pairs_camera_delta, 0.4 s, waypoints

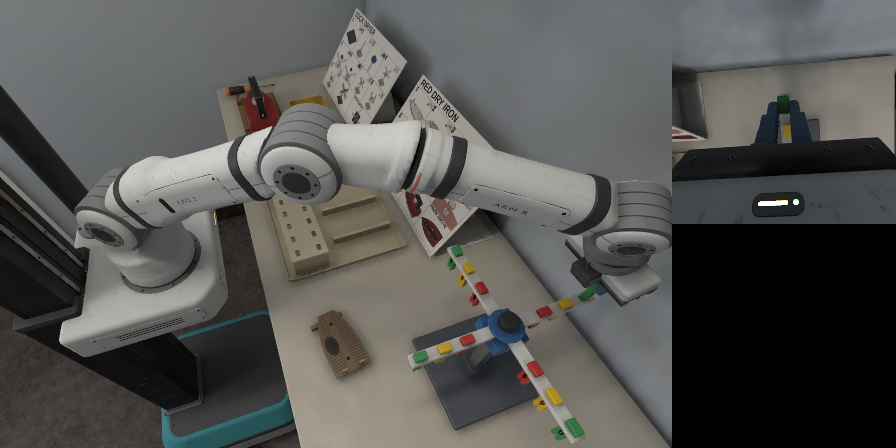R 421 94 579, 42 44 79, 32 74 -59, 13. Base. Camera 811, -4 -62 -78

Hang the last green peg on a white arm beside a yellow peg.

position x=+2 y=+24 z=+30 rotation rx=+0.1 ry=+0.1 rz=-0.1 grip=-13 | base forward=+0 left=+0 turn_left=+0.0
